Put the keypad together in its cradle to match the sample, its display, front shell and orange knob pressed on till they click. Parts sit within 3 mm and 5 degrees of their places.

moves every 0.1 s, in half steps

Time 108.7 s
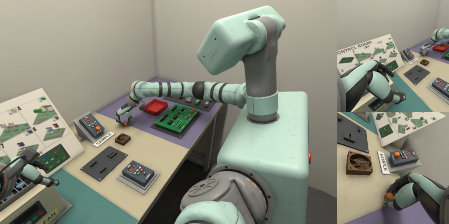C533 R441641434500600500401500486011t513525604i519548605m506550605e536603446 L425592318536585539573500432032t513491604i513430605m505463562e478553231

R504466489503498502500
R511462474508498502500
R521464450514494504500
R530468422523490504500
R538472406531490507500t501511497i499494498m499495498
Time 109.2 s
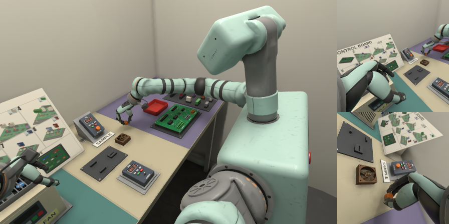C533 R445633424497599512402499482011t513525604i519548605m506550605e537599448 L425592318536585539573500432032t513491604i513430605m505463562e478553231

R540476398533488508500t501512497m499494498 L501500494
R542480395529488506500
R542484395523488504500t501512496m500494497
R541490396514486504500
R541496396503486502500
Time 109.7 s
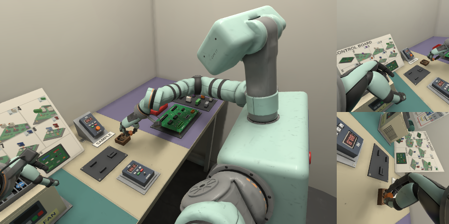C533 R456628397487593534405498470010t513526604i520548605m505550605e531596444 L425592318536585539573500432032t513491604i513430605m505463562e478553231

R542494399494488499500
R542492399485488493500
R541492401476486490500
R540490403469486489500
R538490406469488486500
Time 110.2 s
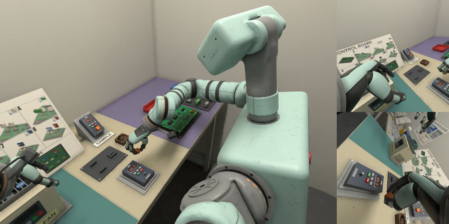C533 R467626369489598517409497459010t513526604i520548605m505550605e524597437 L425592318536585539573500432032t513491604i513430605m505463562e478553231

R534494413471488487500
R527502432476492490500
R517512456485496493500
R509516477493496496500t500510498m500495498
R503514490t500507498i500495498
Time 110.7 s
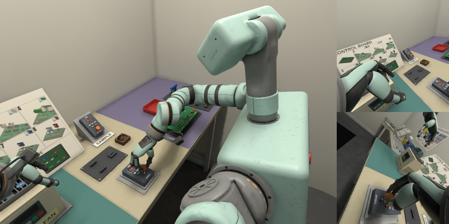C533 R473628354497600499412496453011t513526604i520548605m505550605e521601431 L425592318536585539573500432032t513491604i513430605m505463562e478553231

R501510498t500508498m500496498
R501506498i499496499
Ri499497499
R502502497
hold
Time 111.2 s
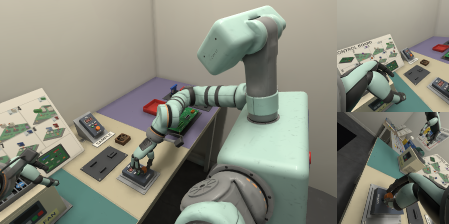C533 R473630353497600498412496453011t512525604i520548605m506550604e521603431 L425592318536585539573500432032t513491604i513430605m505463562e478553231

hold
hold
R499498497
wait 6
R501500498
Rt502509498
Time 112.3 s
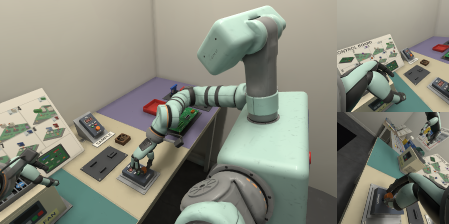C533 R473631354497600498412496453011t512525604i520548605m506550605e521603432 L425592318536585539573500432032t513491604i513430605m505463562e478553231

hold
hold
hold
hold
hold
R500500496499500497500
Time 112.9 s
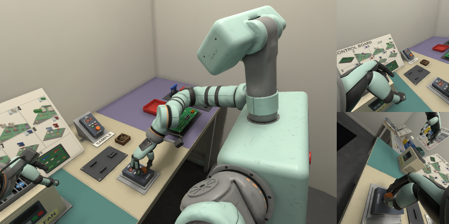C533 R473631354497600498412496453011t513525604i520548605m506550604e521603432 L425592318536585539573500432032t513491604i513430605m505463562e478553231

R500502496501500494500
R500504496
R500506496
R501508498
R501508498
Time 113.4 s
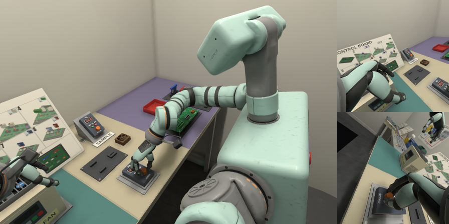C533 R473632353499600499412499453011t514525604i520548605m506550604e521604431 L425592318536585539573500432032t513491604i513430605m505463562e478553231

hold
hold
hold
hold
R502500497
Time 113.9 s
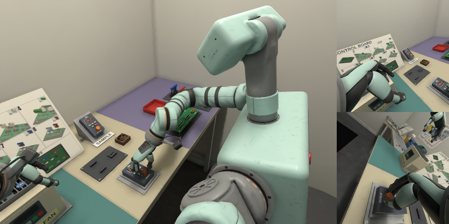C533 R473633353500600499412499453011t514525604i520548605m506550604e521604431 L425592318536585539573500432032t513491604i513430605m505463562e478553231

hold
hold
hold
R501500498t500512496i499494498m499494498
R501502498t500513496
R500504496t500514496i498493498m500493498
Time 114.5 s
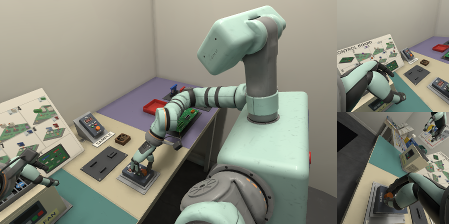C533 R473634354500600499412499453010t513526604i520548605m505550605e522605431 L425592318536585539573500432032t513491604i513430605m505463562e478553231

R500506496
R502506497m500492497
R501508498t501516495i498492497m499491496
Rt502518493i498491496m499490495e508518502
Rt502520493
